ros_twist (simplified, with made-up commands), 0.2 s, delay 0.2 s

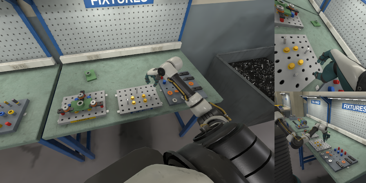R 478 -395 974, 0 0 -100, 95 32 0, 32, tips 15 23 125, 24 70 125, 7 70 125, -10 40 62, -22 39 56. Base. Head -30 50. Camera 58 -44 1535, 56 -32 -77, -50 -87 0

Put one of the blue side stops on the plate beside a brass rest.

twist: {linear: {x: 0.034, y: -0.213, z: -0.007}, angular: {x: 0.01, y: 0.01, z: 0.08}}
gripper: {position: 0.032}
thumb: {thumb_x: 0.000, thumb_y: 0.000, thumb_z: 0.000}
index: {index_x: 0.000, index_y: 0.000, index_z: 0.000}
middle: {middle_x: 0.000, middle_y: 0.000, middle_z: 0.000}
ring: {ring_x: 0.000, ring_y: -0.001, ring_z: 0.010}
little: {little_x: 0.000, little_y: 0.000, little_z: 0.000}
cmd_vel: {linear: {x: 0.000, y: 0.000}, angular: {z: 0.00}}
head: {pan: 0.00, tilt: 0.00}
